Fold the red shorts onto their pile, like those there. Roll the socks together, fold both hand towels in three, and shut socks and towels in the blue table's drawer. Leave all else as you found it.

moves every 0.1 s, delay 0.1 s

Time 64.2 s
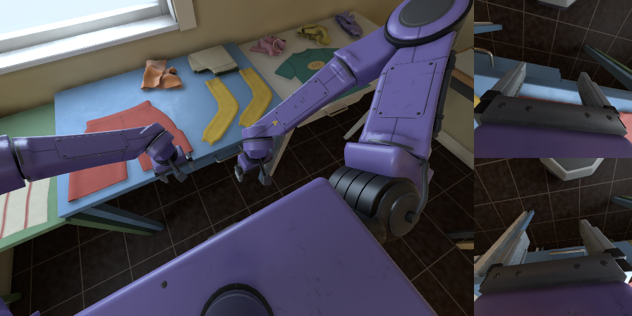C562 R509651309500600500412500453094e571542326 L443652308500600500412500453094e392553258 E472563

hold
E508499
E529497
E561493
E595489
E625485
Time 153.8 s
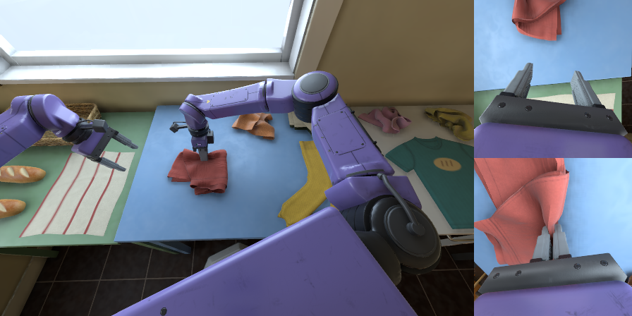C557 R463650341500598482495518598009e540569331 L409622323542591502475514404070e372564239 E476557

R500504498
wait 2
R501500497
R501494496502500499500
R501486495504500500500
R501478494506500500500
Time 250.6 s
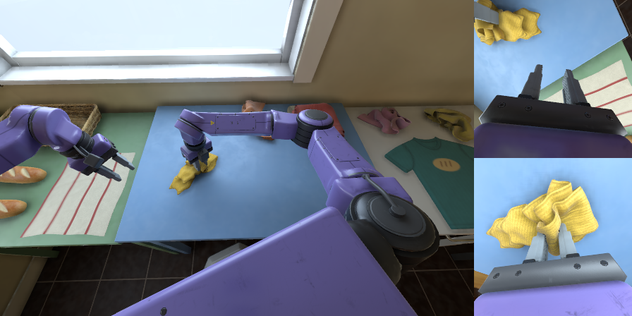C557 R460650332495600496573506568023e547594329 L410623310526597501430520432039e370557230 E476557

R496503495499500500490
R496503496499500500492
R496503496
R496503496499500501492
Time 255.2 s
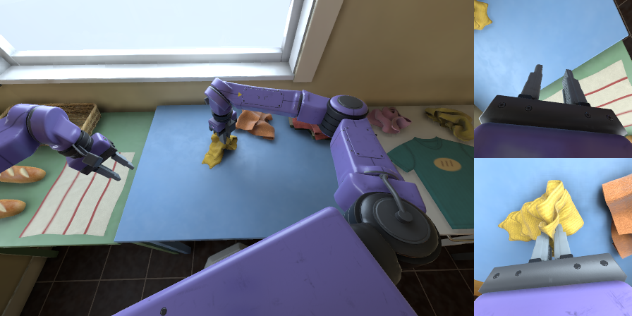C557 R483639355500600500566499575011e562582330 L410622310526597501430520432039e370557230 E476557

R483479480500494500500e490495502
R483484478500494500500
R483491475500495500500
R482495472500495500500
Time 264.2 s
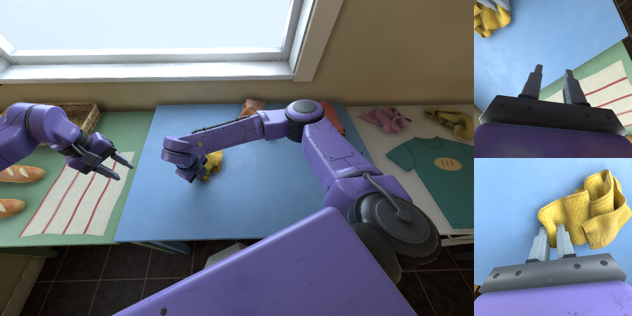C557 R462651321509599515552483584017e539587330 L410621310526597501430520432039e370556230 E476557

R503502504
R503502504501500499495
R503502504
R503502505500500499495
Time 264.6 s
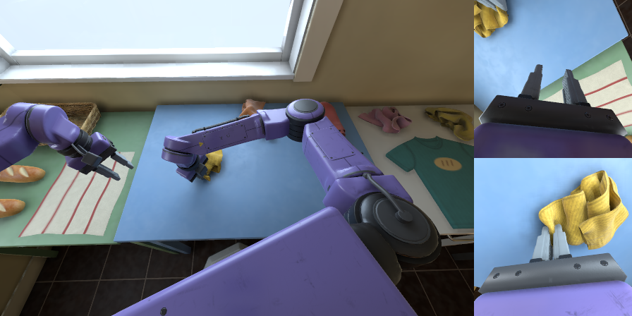C557 R463651322509598516551481584009e539586330 L410621310526597501430520432039e371556230 E476557

R503502505500500499495
R503502505
hold
hold
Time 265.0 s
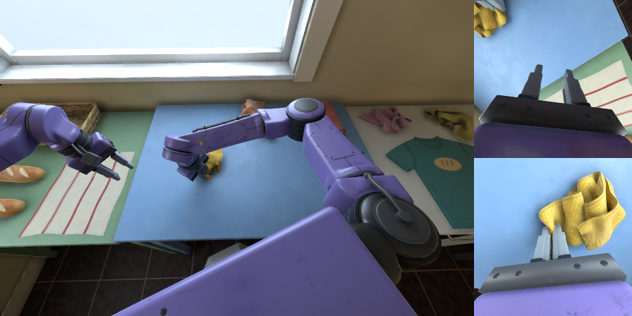C557 R463650324510598516551481584008e540586330 L410621310526597501430520432039e371556230 E476557

hold
hold
R502498502
R502493503499499501500
R503485505497497502500e509498501
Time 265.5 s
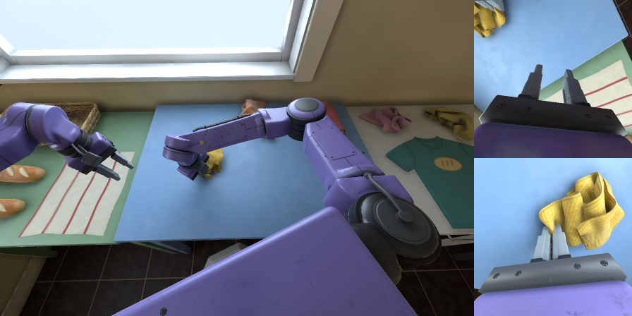C557 R464650324510598516551481584008e540585330 L410621310526597501430520432039e371556230 E476557

R504478506496496503500
R504471507495495503500
R505468508494494503500
R505465509494492502500
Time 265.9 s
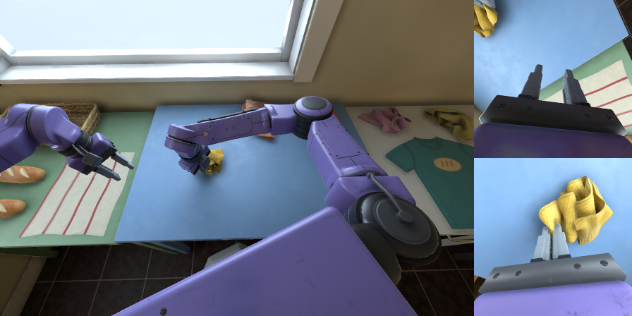C557 R465643326506599512547487587008e544583331 L410622310526597501430520432039e370557230 E476557

R505465510495490502500
R505464510496488501500
R505464510497486501500
R505464511497485501500
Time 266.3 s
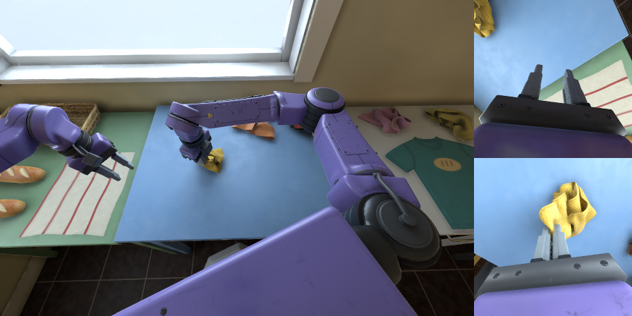C557 R467631329503600507537492593008e548577331 L410622310526597501430520432039e370557230 E476557

R505464511498484501500
R506465511498484500500
R506465511498484500500
R506465511498484500500
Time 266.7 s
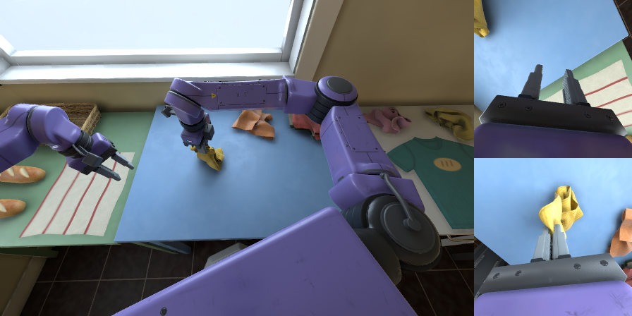C557 R468620333502600505520494598007e551570331 L410622310526597501430520432039e370557230 E476557

R505464511497484500500
R505464511497484500500
R504464510497484500500
R503464509498484501500
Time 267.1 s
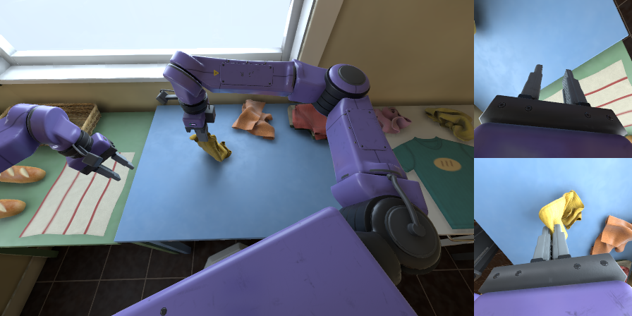C557 R470609336501600503503497600007e553563331 L410622310526597501430520432039e370557230 E476557

R502464509498484501500
R502464508499484500500e500481496
R501464508499484500500e496481496
R500464507499484500500
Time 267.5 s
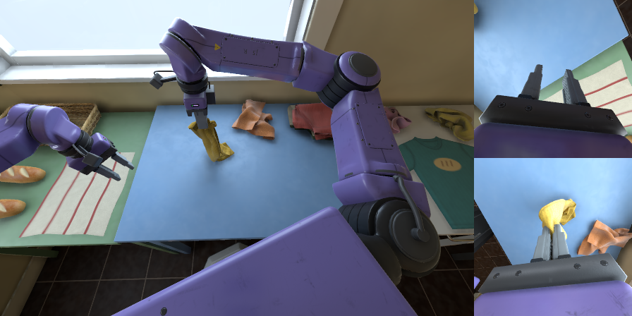C557 R470599339500600501488499599007e553558330 L410622310526597501430520432039e370557230 E476557

R500463507499484500500
R500463507500484500500
R499463507500483500500
R499463507500484500500
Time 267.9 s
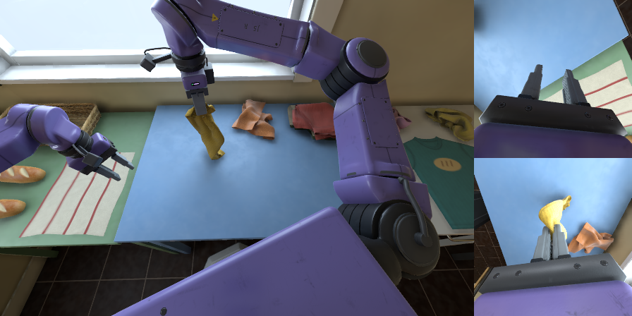C557 R470586341500600500468500595007e551550328 L410622310526597501430520432039e370557230 E476557

R499463506500484500500
R499463506500484500500
R500463506501483500500
R500463505500483500500
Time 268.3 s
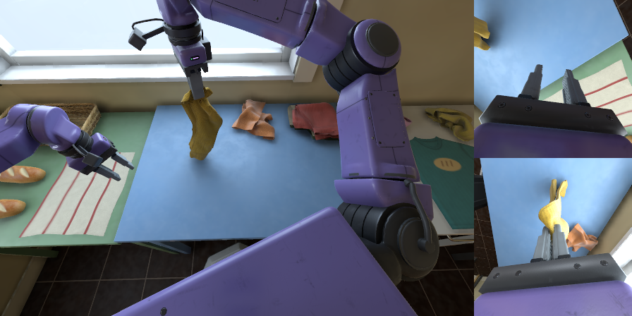C557 R470574343500600500452500588007e549542324 L410622310526597501430520432039e371557230 E476557

R499463505501483500500
R499465504500484500500
R499468503500486500500
R499473503500488500500
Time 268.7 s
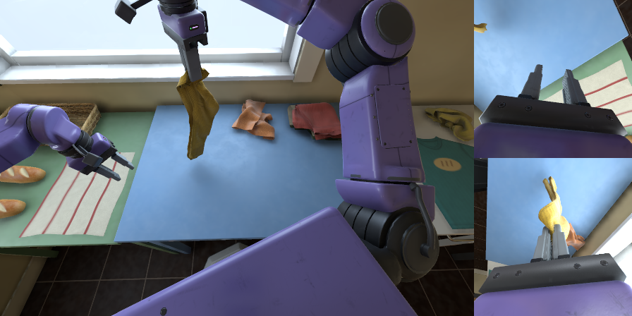C557 R470563345500600500438500578007e546535320 L410622310526597501430520432039e371557230 E476557

R499479502500491500500
R500487502
R500494501500497500500
hold
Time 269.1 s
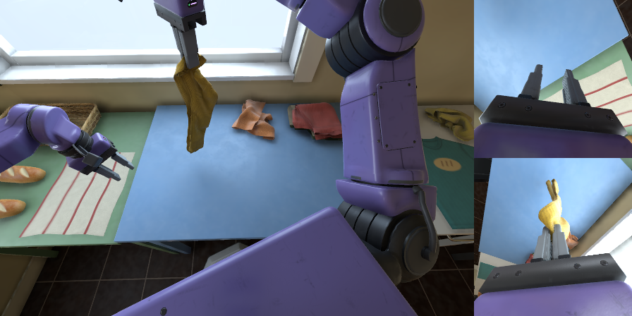C557 R470557345500600500432500573007e544532318 L410622310526597501430520432039e371557230 E476557

hold
hold
hold
hold
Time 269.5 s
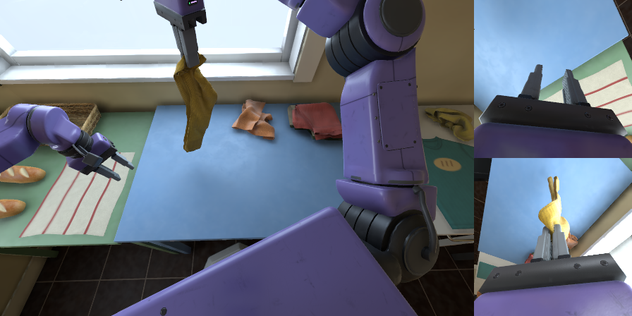C557 R470557345500600500432500573007e543532318 L410622310526597501430520432039e370557230 E476557

hold
L500500500500499501500
L498500501501499503500
L496500503502498506500
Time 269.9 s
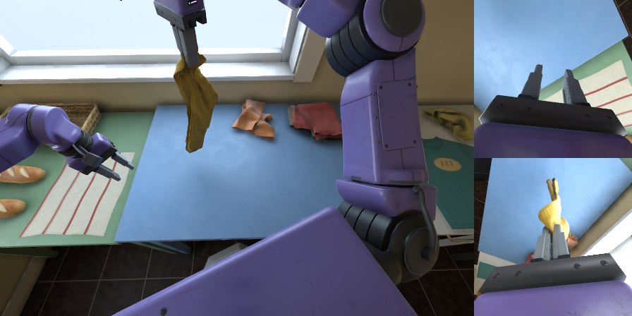C557 R470557345500600500432500573007e543532318 L409622310525597502430519431039e371557230 E476557

L493499506503496510500
L490497510505495515500
L487495514507493519500e505490506
L484491518511491523500e506488506
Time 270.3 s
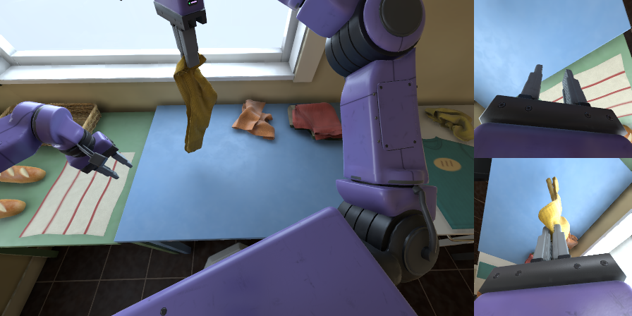C557 R470557345500600500432500573007e544532318 L407622312514599506431514429039e371555231 E476557

L482485523515490526500e507487507
L482477528520489528500
L483468534525489528500
L486458539531489528500
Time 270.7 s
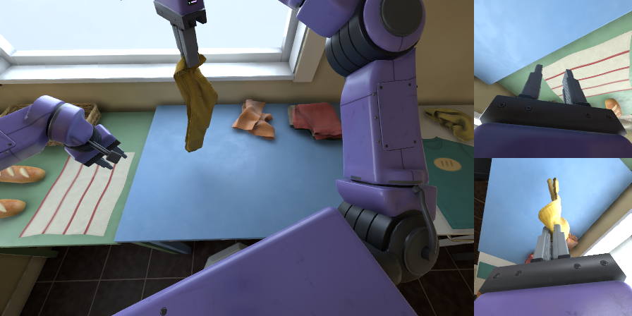C557 R470557345500600500432500573007e543532318 L401616321481595525437508423039e374549233 E476557

L492447542537491527500
L499437545543494525500
L507427546548498522500e514475503
L516420545551504518500e514476502
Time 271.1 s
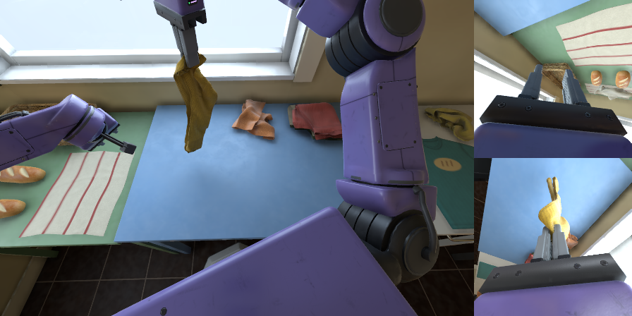C557 R470557345500600500432500573007e543532318 L399601333456572553440521423039e377543235 E476557

L526415541552511515500e513477499
L534414535550518512500e511481496
L542417528547524511500e509484495
L547423520543529511500e506488493
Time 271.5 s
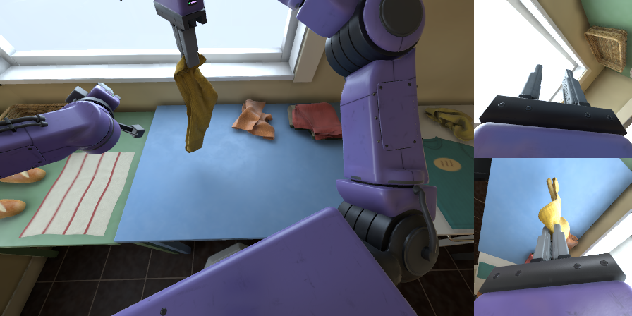C557 R470557345500600500432500573007e543532318 L408571347459519589425548455039e382535235 E476557

L552432511537532512500e503490492
L556444503531535513500e501493491
L557458495525536515500e500495491
L557472488519536516500e499496491
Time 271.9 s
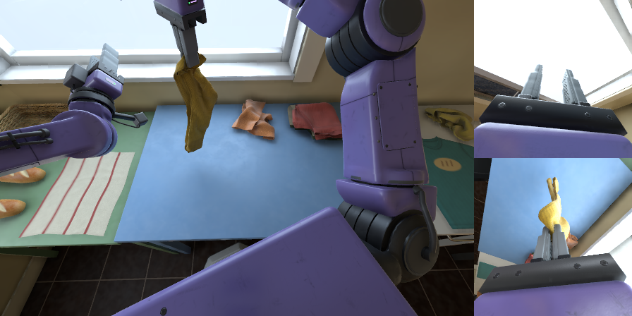C557 R470557345500600500432500573007e543532318 L425551350493480598411545503039e383532232 E476557

L554485483513534518500e499496491
L551497480508532518500e499497491
L546507478505529519500e498498491
L539515478502526519500e499498492
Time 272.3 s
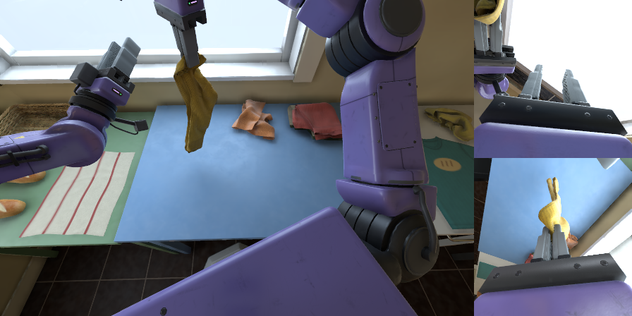C557 R470557345500600500432500573007e543532318 L442548344532471590412526540039e383530229 E476557

L532521479499522519500e499498492
L525524480498519518500e499498493
L520525482497515517500
L515524485497512515500
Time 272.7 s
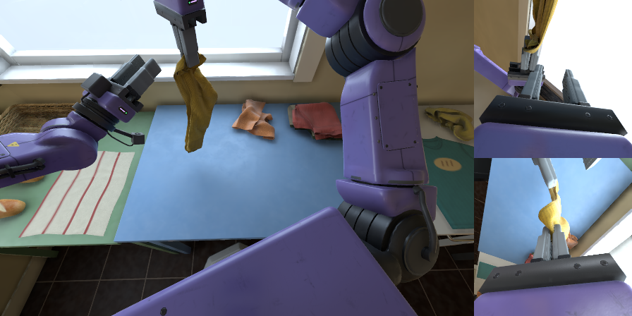C557 R470557345500600500432500573007e543532318 L451555337556481580420510559039e383530227 E476557

L511521488497510513500
L507518490497507510500
L504513493498505508500
L502508495498503505500
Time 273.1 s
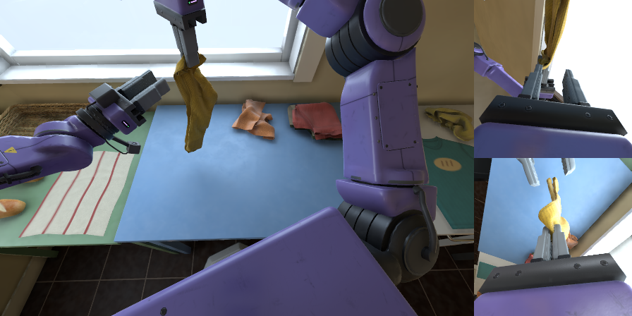C557 R470557345500600500432500573007e543531318 L454561334565491575425502566039e383529226 E476557

L501504498499502503500
hold
hold
hold
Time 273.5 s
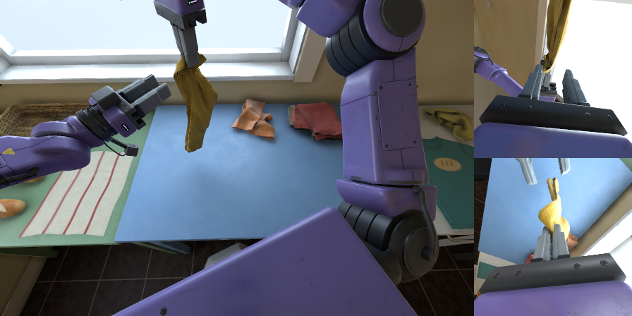C557 R470557345500600500432500573007e543532318 L454562333567493574426500567039e383529226 E476557

L500500500499500499503
L500500500494500494500
L500500499488501486504
L501500499479502476500
L500500500471503467504
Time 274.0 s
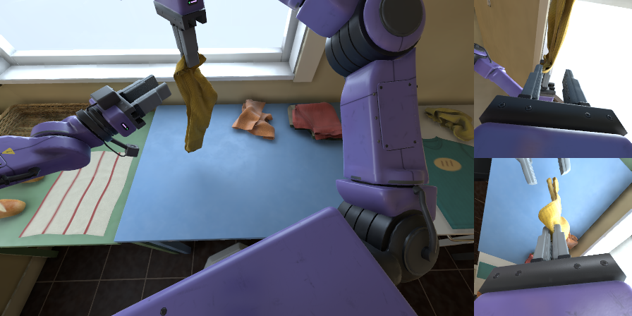C557 R470557345500600500432500573007e543532318 L454562333567493574426511567043e383529226 E476557

L500500500463504459500
L500500500458505454500
L500500500455505450500
L500499500454505449504
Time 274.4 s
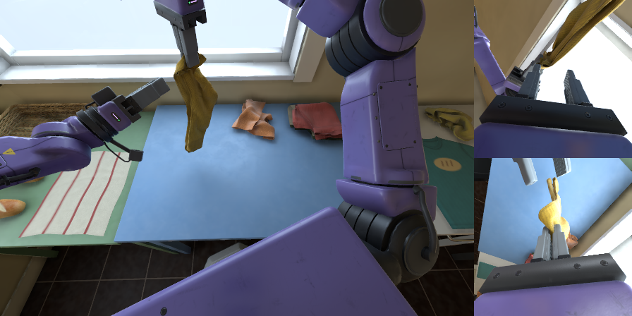C557 R470557345500600500432500573007e543532318 L454562333567493574442558557044e383529226 E476557

L500500500453505449500e497504500
L500500500453505449500
L500500500453505448500
L500499500453504448504
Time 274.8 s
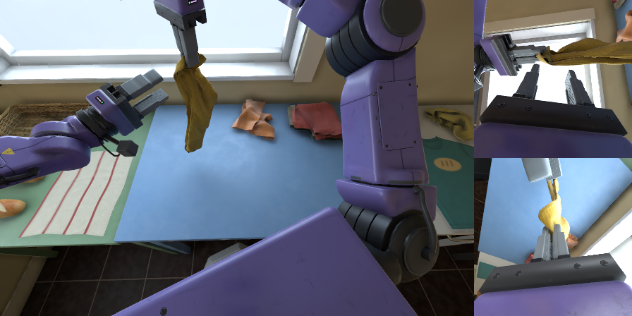C557 R470557345500600500432500573007e543532318 L454562333567494574497599511048e382530226 E476557

L500499500454504448500
L501500499454505449500
L500500499454505448500e497504500
L500500500456505451500e494507499
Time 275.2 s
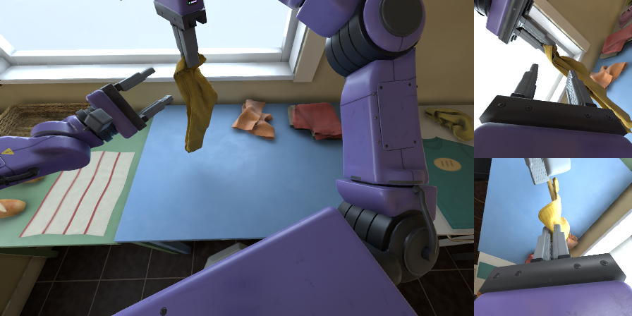C557 R470557345500600500432500573007e543532318 L454562333567493574549579463052e381531225 E476557

L500500500467503464500e488517499
L500500500481502480500e481529498
Le476539497
Le476543497
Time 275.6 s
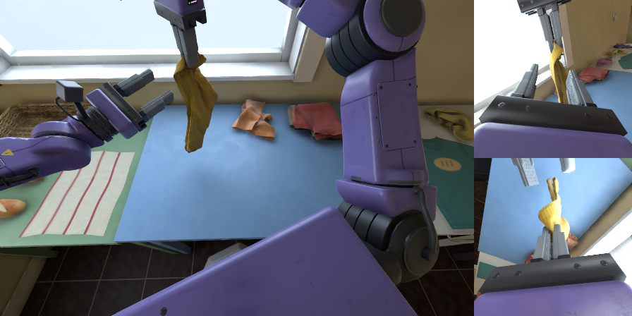C557 R470557345500600500432500573007e543532318 L454562333567494574570538440052e376538225 E476557

L499500500500500499500e479544499
Le482542499
Le486541501
Le488540500
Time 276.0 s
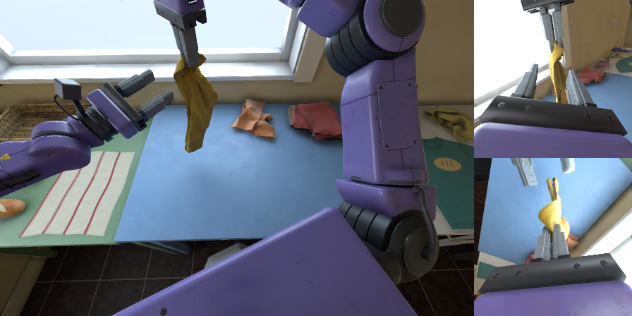C557 R470557345500600500432500573007e544532318 L454562333567493574571537439052e371551225 E476557

Le490539500
Le493536502
L499500499500500500500e494535502
Re501500500 L499500500499500499504e496533501
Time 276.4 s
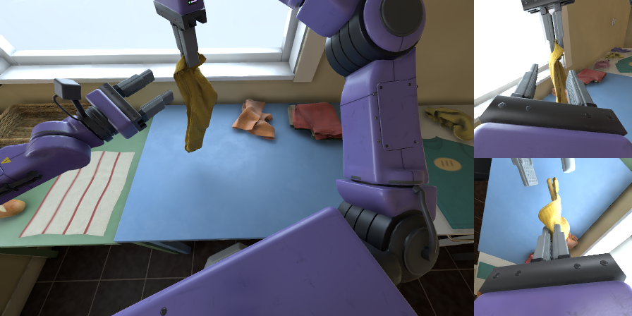C557 R470557345500600500432500573007e543531318 L454562333567493574571537439052e368561225 E476557

Re500500500 L500500500490501489500e498537502
L500500500479502477500
L500500500469503466500
L500500499462504458500
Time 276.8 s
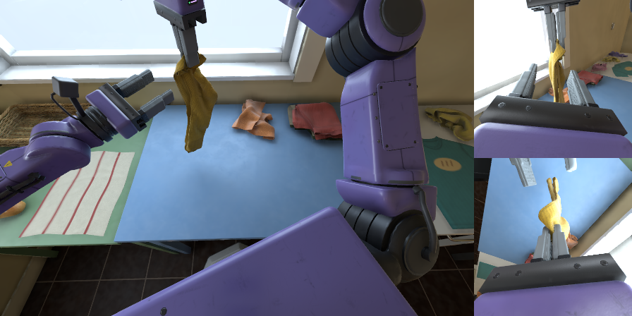C557 R470557345500600500432500573007e543531318 L454562334567494574573525437056e367571226 E476557

L500499499458504453500
L500500500455505450500
L500500500454505449500
L500500500454505448500
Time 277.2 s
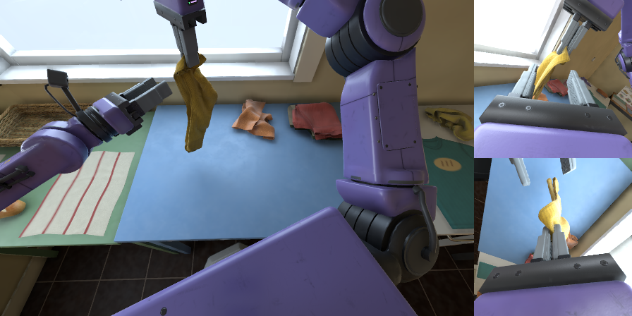C557 R470557345500600500432500573007e543532318 L454562333567494574563453439056e367573226 E476557

L501500500454504448500
L501500500453504448500
L500500500453505449500
L500500500453505449500
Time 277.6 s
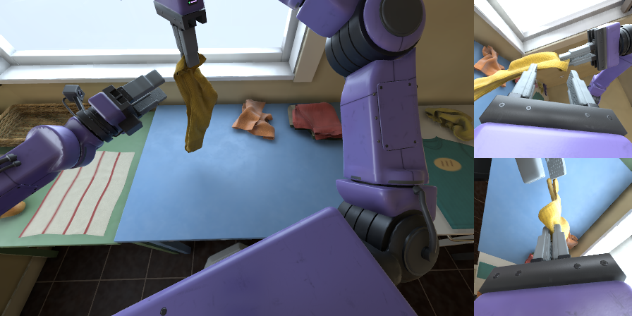C557 R470557345500600500432500573007e543531318 L454562333567493574518405475056e367572226 E476557

L500500500454505449500
L500499500454504448500
L500500500453505448500
L500500500453505448500
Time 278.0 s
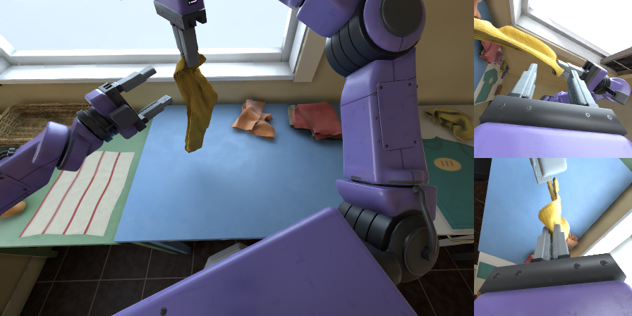C557 R470557345500600500432500573007e543531318 L454562333567493574463410524056e367573226 E476557

L500500500454505450500e499503500
L500500500457504453500
Re500500500 L500500499462504458500e500501500
L500500499469504466500
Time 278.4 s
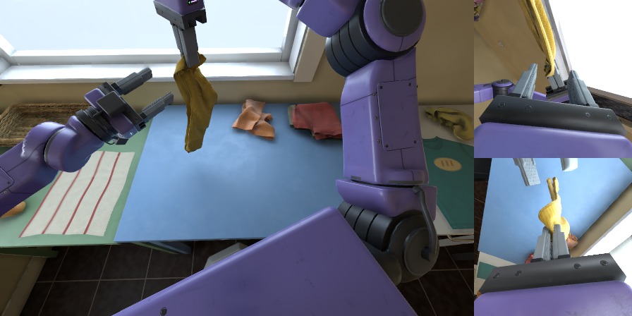C557 R470557345500600500432500573007e543531318 L454562334567493574429463560056e367573226 E476557

Re500500501 L500499500478502475500e500495500
L501500500487501485500
hold
hold
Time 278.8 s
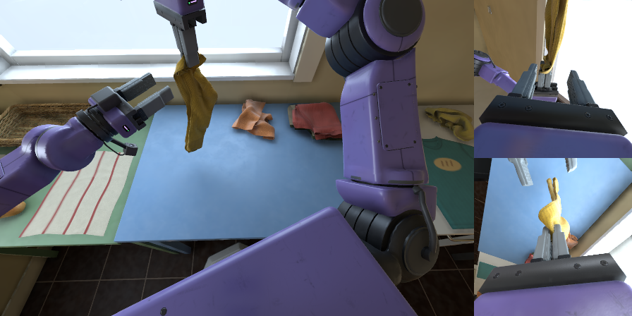C557 R469557345500600500432500573007e543532318 L454562333567493574426499567056e367572226 E476557

hold
L500500500500500500500
hold
R498499499500499500500
R495499498500498500500
R491499496500497500500
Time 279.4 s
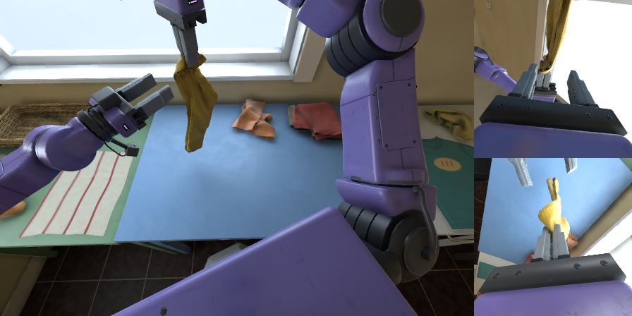C557 R469557345500600500431500573007e543532318 L454562334567493574426500567056e367571226 E476557

R487500494500496500500
R484500492500495500500
R483500490500495500500
R482499489500495500500
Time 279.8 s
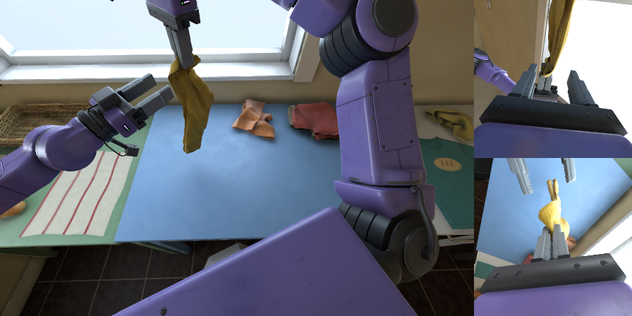C557 R465557344500600500429500570007e539531317 L454562334567493574426500567056e367571226 E476557

R482499488500495500500
R483499487
R483500486
R484500485
